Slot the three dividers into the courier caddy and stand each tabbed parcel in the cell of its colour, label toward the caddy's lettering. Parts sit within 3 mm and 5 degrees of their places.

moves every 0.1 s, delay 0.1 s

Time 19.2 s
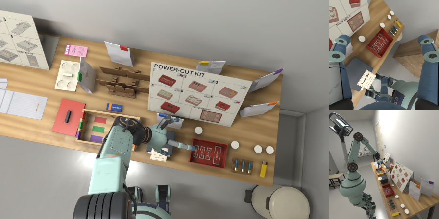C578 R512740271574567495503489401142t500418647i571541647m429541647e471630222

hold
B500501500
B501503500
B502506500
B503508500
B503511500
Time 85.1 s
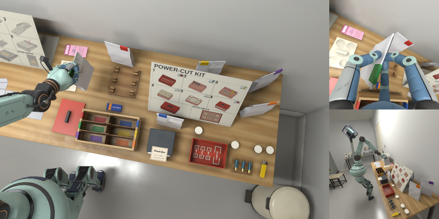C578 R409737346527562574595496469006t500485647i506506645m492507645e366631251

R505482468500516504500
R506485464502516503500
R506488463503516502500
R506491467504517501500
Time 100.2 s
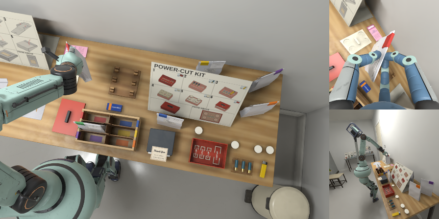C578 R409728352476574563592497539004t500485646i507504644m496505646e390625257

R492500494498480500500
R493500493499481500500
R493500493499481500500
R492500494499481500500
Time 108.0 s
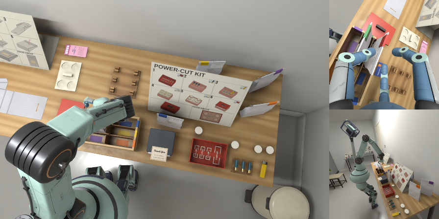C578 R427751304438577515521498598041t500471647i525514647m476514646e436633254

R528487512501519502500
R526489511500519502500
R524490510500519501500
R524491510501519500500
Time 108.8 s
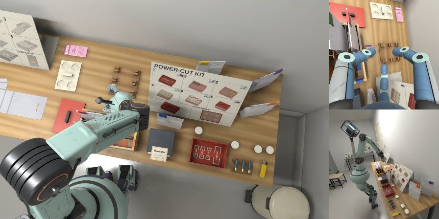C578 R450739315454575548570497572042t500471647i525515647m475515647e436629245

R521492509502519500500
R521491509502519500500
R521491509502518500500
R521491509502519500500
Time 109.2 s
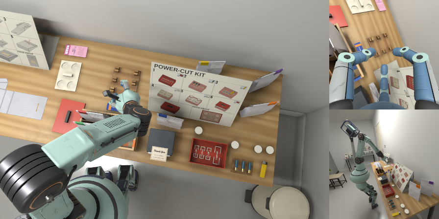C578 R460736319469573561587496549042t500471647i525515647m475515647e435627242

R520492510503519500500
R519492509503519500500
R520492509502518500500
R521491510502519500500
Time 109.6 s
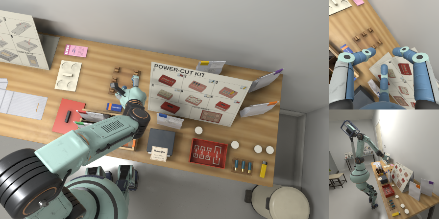C578 R470732324487570570597495523042t500471647i525515647m475515647e432626240

R520492510502519500500
R520492509502519501500
R521491510502519501500
R522491511502519501500
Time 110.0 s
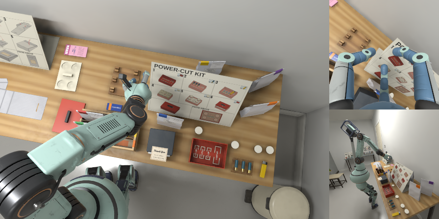C578 R479728328507568573600496495042t500471647i525515647m475515647e430625239

R523490511502518501500
R525489512501518500500
R527488514501519500500
R529488515501519499500
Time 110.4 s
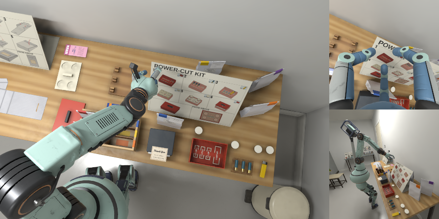C578 R492723333528567569593498464042t500471647i525515647m475515646e430626241

R530488515500519498500
R531487515500519498500
R531486516501519498500
R531485516501519497500
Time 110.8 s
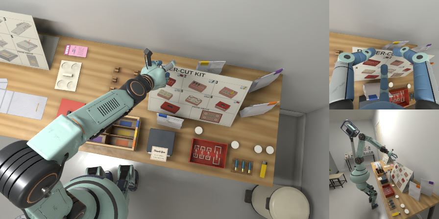C578 R504719339545566560581497442042t500471647i525515647m475515646e432628245

R531485516502519496500
R530486515502519496500
R529487515503518497500
R529489515503518498500
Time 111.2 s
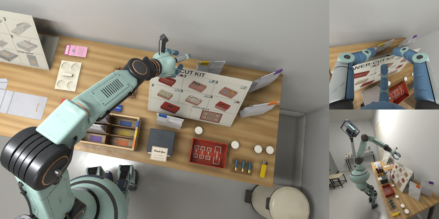C578 R517713345563563546562496421042t500471647i525515647m475515646e435632253

R528491515504519499500
R528493515504518500500
R530495515504518501500
R535500517505517500500
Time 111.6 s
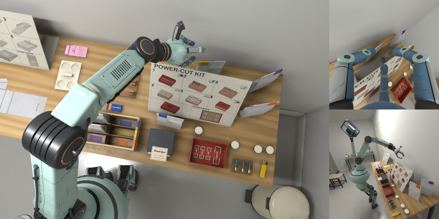C578 R530709351574560530538500407042t500471647i525515647m475515646e441640263

R539509519504516500500
R535525517502513501500
R527538513501510502500
R515547508499507502500
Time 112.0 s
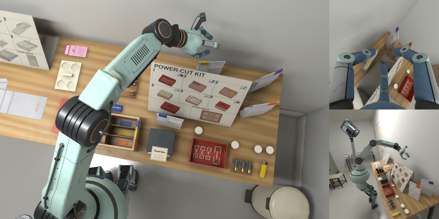C578 R545714357578561515514506401042t500471647i525515647m475515646e451656276

R506551503497506503500
R501552501496506504500
R500548501496505504500
R500539501497503502500
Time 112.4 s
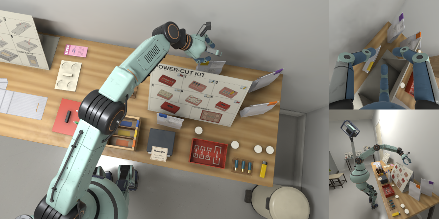C578 R549735359576565504504502400042t500471647i525515647m475515646e458673285

R500527500499502501500
R499513500500501501500
hold
R500500500
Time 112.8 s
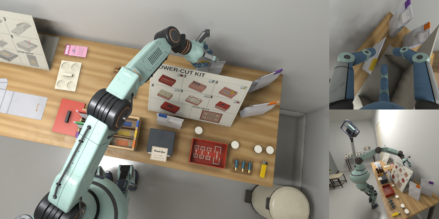C578 R549748359574568500500500400042t500471647i525515647m475515646e459682288

hold
R502501500t500505500i496498500m504497500
R506508500
R510515500t500505500i496498500m504497500
R511520500t500505500i496497500m504498500
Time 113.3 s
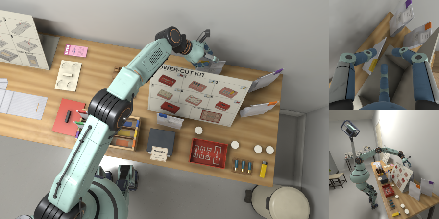C578 R551750359574568500500500400034t500475647i522513647m478512647e461685289

R510522500t500505500i496497500m504498500
R506519500t500505500i496497500m504498500
R502515500t500505500i495498500m504497500
R500512500t500505500i495498500m504497500
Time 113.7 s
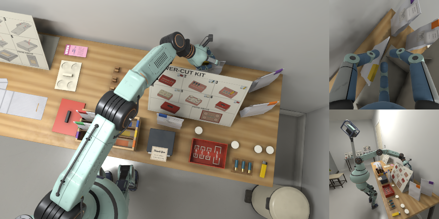C578 R554758359574568500500500400024t500481647i518510647m482510647e463691289

R500510500t500505500i495498500m504498500
Rt500505500i495497500m505498500
Rt500500499i495497500m499500500
Rt500503499i498498499m501498499
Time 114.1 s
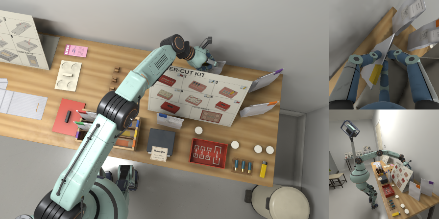C578 R554762359574568500500500400014t500485647i513508647m487509647e463693290

Rt500508497i494496496m507494496
Rt500513494i490493493m513491493
Rt500514493i488492492m515490491
Ri491492494m511490493
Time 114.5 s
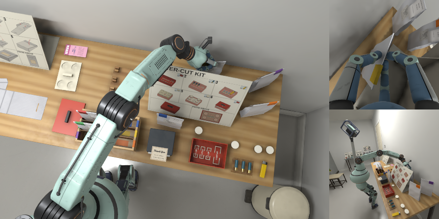C578 R554762359574568500500500400009t500486647i509507645m490508646e463693290

Ri493492495m506490495
Ri494491495m505490495
hold
R500498500m504489495
R500486500
R500472500i495490495m503488495
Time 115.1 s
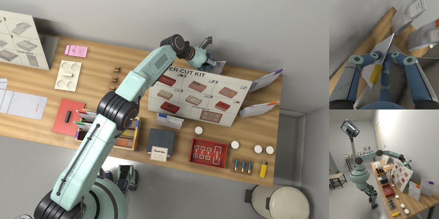C578 R554761359574568500500500400006t500486647i507507644m493508644e463693290

R500460500500501500500
R500454500
R500448500t500514493i497490496m503488496
R500446500
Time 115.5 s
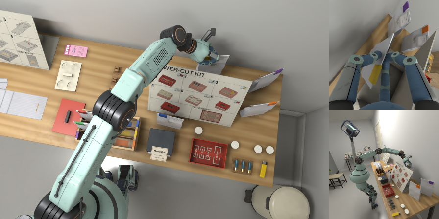C578 R554743359574568499499500400006t500486647i507506644m493507644e462686288

R500444500500499500500
R500445500500499499500
R500447500501499498500t500515492i498491497m502488496
R499447500501498498500
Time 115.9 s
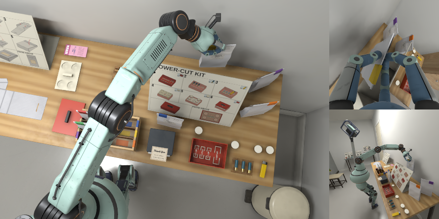C578 R554719359574567500500500400006t500486647i507506644m493507644e461679286

R496446498502498498500
R491450494502499498500
R481455486500501499500i498490497m501488497
R471463479499503501500
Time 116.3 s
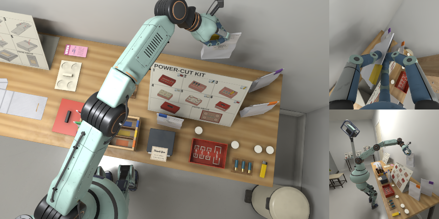C578 R551697357576565504503503400006t500486647i507506645m493507644e459671283

R463474474498504502500
R459485471497504503500
R457493469498504503500
R456498468498504502500
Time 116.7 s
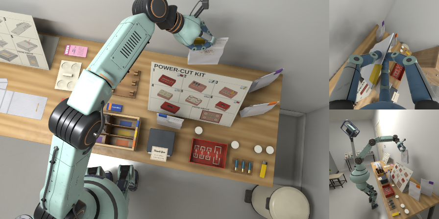C578 R535687346574567498498500400006t500485647i507506645m493507645e448651273

R456501467498503502500
R456503469499503502500
R456504469500503501500
R456505468500503501500
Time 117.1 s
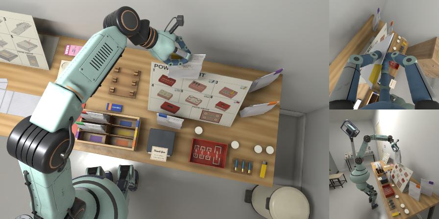C578 R516688332573568494494499400006t500485647i507506645m493507645e435636259

R456505468499503501500t500516491i499490497
R456504469499503501500
R456504469499503501500
R456504469499503501500
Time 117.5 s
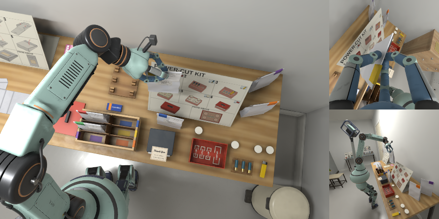C578 R497690318573568492490498400006t500485647i508505645m493506645e424627245

R456504469499503501500
R457505469500503501500
R457506469500503501500
R457507470
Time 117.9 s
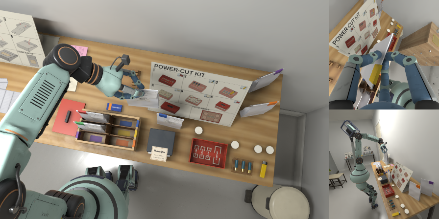C578 R478692304572568489487499401006t500485647i508505645m493506645e417622231

R457511471499502501500
R459517471
R462525473
R468533477
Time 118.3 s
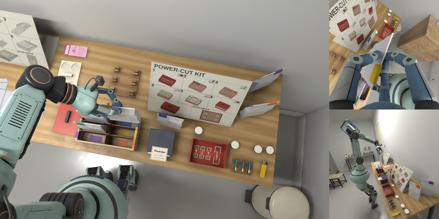C578 R460698291572568488485498401006t500485647i508505645m493506645e416620220

R478543485499502501500
R487549492
R494552498
R498548500
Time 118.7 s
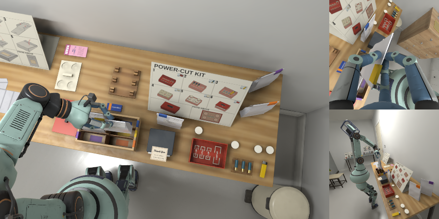C578 R451717285572568486484497401006t500485647i508505645m493506645e416621223

R500538500
R500527499
R500514500
hold
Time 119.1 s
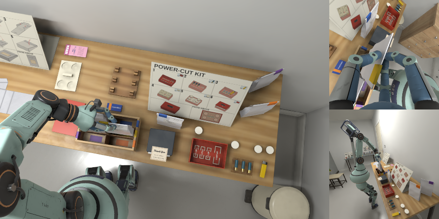C578 R451732285571568486483497401006t500485647i508505645m493506645e414624236

hold
hold
hold
R497503500500501500500
R495506500500502500500
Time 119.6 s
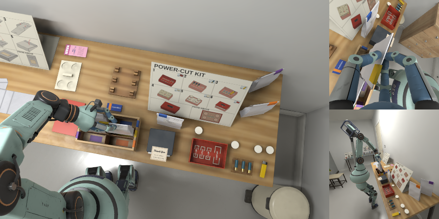C578 R451732285571569486483497401006t500485647i508505645m493506645e414624237

R496510500
R499514500
R500523500
R500531500
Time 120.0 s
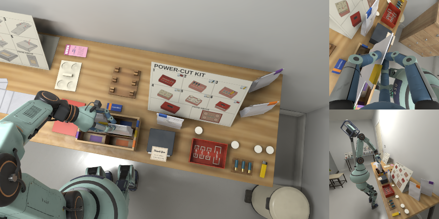C578 R450738285571569485482497402006t500485647i508505645m493506645e413626244

R500537500
R501539499
R501534499
R500525499
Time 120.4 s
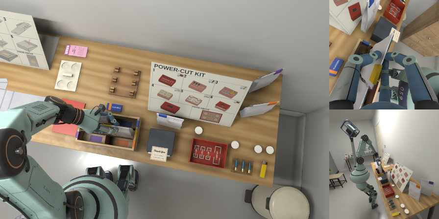C578 R450752285571569485482497402006t500485647i508505645m493506645e411631256

R499516500
R500510500
R500505500
hold
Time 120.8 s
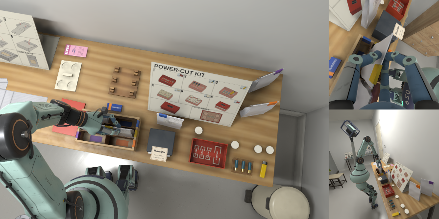C578 R450760285571569485482497402006t500485647i508505645m493506645e410636263

hold
hold
R500498500
R500497500
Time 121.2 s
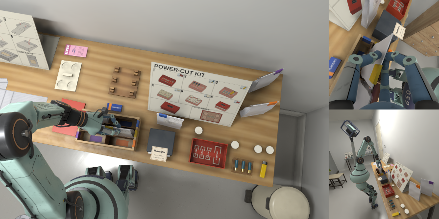C578 R450760284571569485482497402006t500485647i508505645m493506645e410636263

hold
R501500500499500500500
R500502500
R500503500
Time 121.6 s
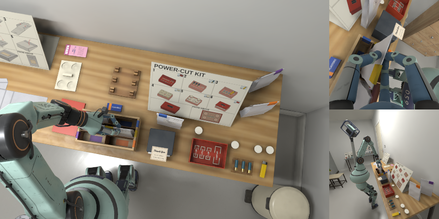C578 R450760284571569484482496402006t500485647i508505645m493506645e411636263

R500502500
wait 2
R500502501t500509496i499496498m501496498
Rt500500501i499500500m501500500
R501502501t500498500i502501500m498501500
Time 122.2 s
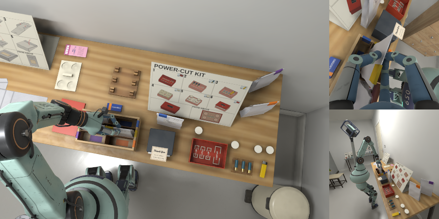C578 R450760284571569484482496402006t500485647i508506645m493507644e410636264

Rt500496499i504501500m496501500
Rt500493499i508503500m491503501
Rt500494499i510504501m488503502
Rt500497500i507503501m492502502
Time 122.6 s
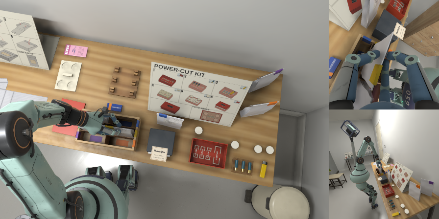C578 R450761285571569484482496402015t500480647i512507645m490509645e410637264

Rt500501500
R500496500t500494500i507504501m492504501
R500484500m493504500
R501471502501499501500
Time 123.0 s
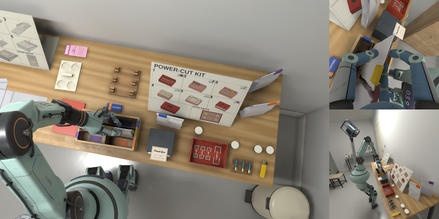C578 R450760285571569484482496402030t500476647i520511646m481511647e411636263

R504459508502496501500i503502500
R508455516502494500500
R513459527502494500500m499500500
R519466536502494500500
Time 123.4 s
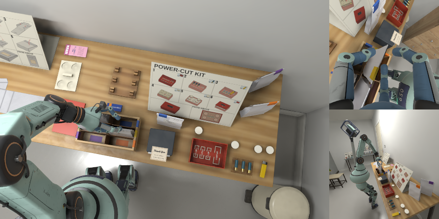C578 R452742290571570491488499401041t500471646i525514647m475514646e414627245

R522474543501494500500
R523482547500493500500
R524488548499492500500
R525491549500492500500
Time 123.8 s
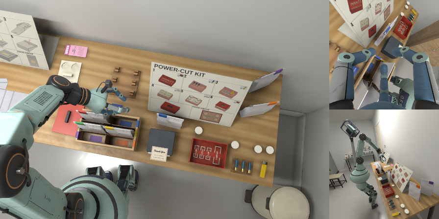C578 R461732306571571497496500400042t500471647i525515647m475514646e416627246

R525492549500492500500
R525493549501492500500
R524495547502492499500
R522498544502492499500
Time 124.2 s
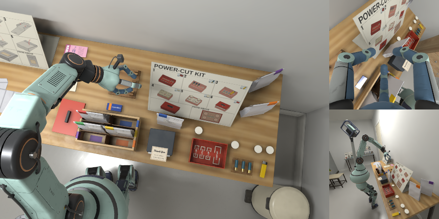C578 R472728327570571504507499400042t500471647i525515647m475514646e420631256

R517504534501494500500
R511507523500495501500
R505505511
hold
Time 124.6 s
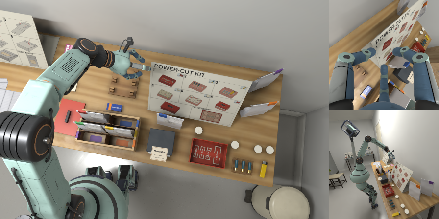C578 R480729342569571511516499401042t500471647i525515647m475514646e423637264

hold
hold
hold
hold
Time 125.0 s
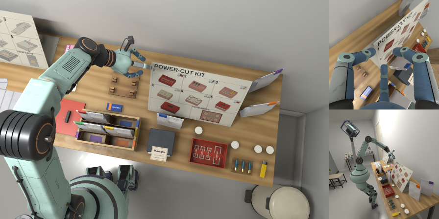C578 R480729343569571512517500401042t500471647i525515647m475514646e423637264

B500499500
B499496500
B497492500
B496489500
B495487500
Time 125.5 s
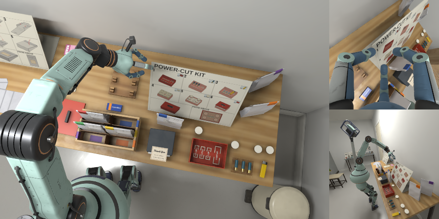C578 R482729343569571512517500401042t500471647i525515647m475514646e425637264

B495484500
B494482500
B493480500
B492477500
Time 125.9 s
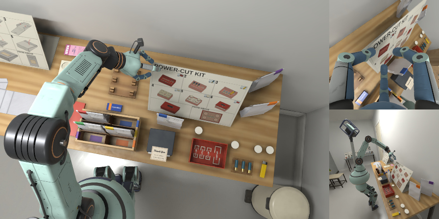C578 R489729341569571512517500401042t500471647i525515647m475514646e432637262

B491474500
B491472500
B490471500
B489469500
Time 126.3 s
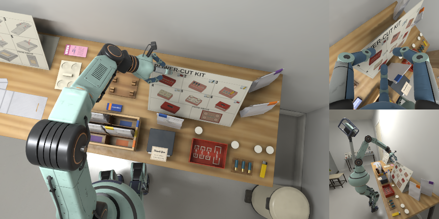C578 R501729337569571512517500401042t500471647i525515647m475514646e443637259

R500500500 B489467500
B488465500
B488464500
B487463500
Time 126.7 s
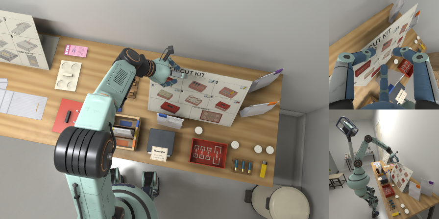C578 R516729333569571512517500401042t500471647i525515647m475514646e457637255

B487462500
B487461500
B487460500
B486460500
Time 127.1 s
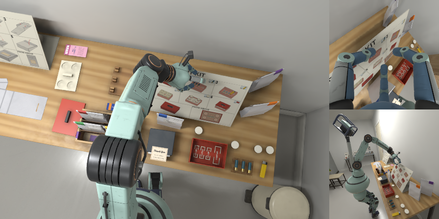C578 R533729328569571512517500401042t500471647i525515647m475514646e474637250

B486460500
B486460500
B487461500
B487461500
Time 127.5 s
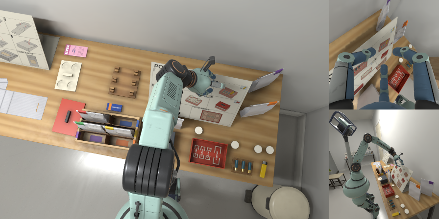C578 R551729323569571512517500401042t500471647i525515647m475514646e492637245

B487461500
B487462500
B488464500
B488466500
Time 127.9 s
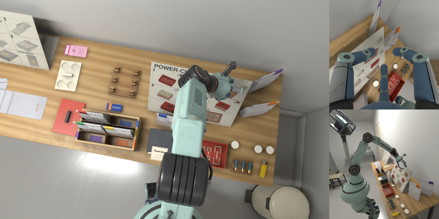C578 R568729319569571512517500401042t500471647i525515647m475514646e509637241

B488467500
B489468500
B490470500
B491472500
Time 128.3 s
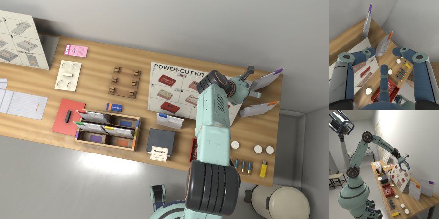C578 R583729314569571512517500401042t500471647i525515647m475514646e524637236

B491474500
B492476500
B492478500
B493480500
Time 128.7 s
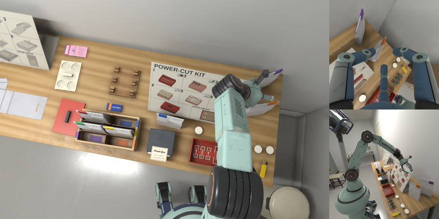C578 R594729311569571512517500401042t500471647i525515647m475514646e536637233

B494483500
B496486500
B496489500
B497492500
